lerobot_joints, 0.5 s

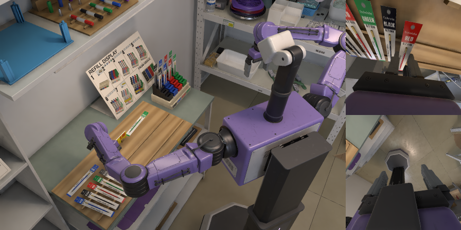R joints 150 50 59 119 -15 -110 93, 383 -182 297, 0 0 -100, 0 -100 0, 94. L joints 89 96 79 92 58 126 -14, 321 541 56, -35 -24 -91, 57 -82 0, 24. Torso joints 760. Base. Camera -520 662 1265, 62 -28 -73, -43 -90 -1
{"right_j1.pos": 150.1, "right_j2.pos": 50.4, "right_j3.pos": 58.5, "right_j4.pos": 118.7, "right_j5.pos": -15.2, "right_j6.pos": -109.9, "right_j7.pos": 93.2, "right_grip.pos": 100, "left_j1.pos": 89.5, "left_j2.pos": 96.0, "left_j3.pos": 79.5, "left_j4.pos": 91.6, "left_j5.pos": 58.1, "left_j6.pos": 125.5, "left_j7.pos": -14.0, "left_grip.pos": 26, "t1.pos": 759.7, "forward.pos": 0.0, "left.pos": 0.0, "turn_left.pos": 0.0}

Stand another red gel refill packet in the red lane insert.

{"right_j1.pos": 150.1, "right_j2.pos": 50.5, "right_j3.pos": 58.5, "right_j4.pos": 118.7, "right_j5.pos": -15.3, "right_j6.pos": -109.9, "right_j7.pos": 93.2, "right_grip.pos": 100, "left_j1.pos": 92.4, "left_j2.pos": 96.0, "left_j3.pos": 80.4, "left_j4.pos": 99.5, "left_j5.pos": 58.2, "left_j6.pos": 121.6, "left_j7.pos": -4.0, "left_grip.pos": 16, "t1.pos": 759.7, "forward.pos": -0.1, "left.pos": 0.0, "turn_left.pos": 0.0}
